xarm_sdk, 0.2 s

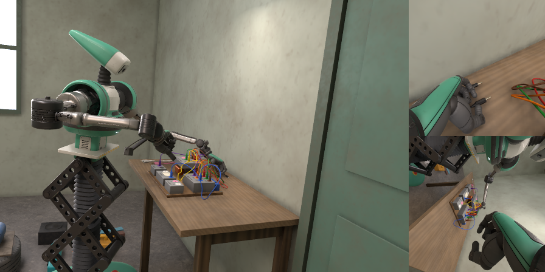R 437 -347 260, 61 40 -68, -46 88 11, 10, tips 17 30 106, 17 65 108, 6 43 74, -10 40 66, -21 39 60. L 596 366 11, 12 -48 -87, -97 -25 0, 9, tips 18 -30 106, 18 -64 108, 6 -43 74, -10 -40 66, -22 -39 60. Base. Camera 629 -1524 545, -7 98 -16, 99 9 9
right.set_servo_cartesian([437.3, -347.2, 260.1, 170.8, 46.6, -159.3])
right.set_gripper_position(85)
right.move_thumb(17.1, 29.5, 106.4)
right.move_index(17.5, 64.9, 107.7)
right.move_middle(6.4, 43.4, 74.2)
right.move_ring(-9.8, 40.4, 66.1)
right.move_little(-21.1, 38.8, 59.7)
left.set_servo_cartesian([595.7, 366.3, 10.6, 179.7, -29.6, -75.2])
left.set_gripper_position(78)
left.move_thumb(17.7, -30.0, 106.3)
left.move_index(17.9, -64.1, 107.8)
left.move_middle(6.2, -43.4, 74.0)
left.move_ring(-9.7, -40.4, 66.1)
left.move_little(-21.5, -38.9, 59.6)
base.move(0.0, 0.0, 0.0)

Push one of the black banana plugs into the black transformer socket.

right.set_servo_cartesian([437.2, -347.3, 260.2, 170.7, 46.6, -159.3])
right.set_gripper_position(89)
right.move_thumb(16.7, 28.7, 106.4)
right.move_index(17.3, 65.4, 107.2)
right.move_middle(6.3, 43.7, 73.8)
right.move_ring(-9.8, 40.7, 65.5)
right.move_little(-21.3, 39.2, 59.3)
left.set_servo_cartesian([596.7, 365.2, 4.2, 179.7, -29.6, -67.7])
left.set_gripper_position(87)
left.move_thumb(18.1, -29.1, 106.6)
left.move_index(17.7, -64.9, 108.1)
left.move_middle(6.1, -43.2, 74.0)
left.move_ring(-9.8, -40.5, 66.5)
left.move_little(-21.3, -38.7, 60.1)
